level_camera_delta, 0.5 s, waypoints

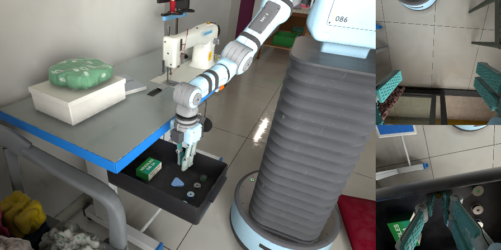R 19 521 630, 1 100 2, 78 0 -63, 14. L 514 270 301, 0 100 0, 91 0 -41, 120. Camera 552, 3 52 85, 100 -6 0

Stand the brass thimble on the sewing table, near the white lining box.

R488399511500500500486 L500500500
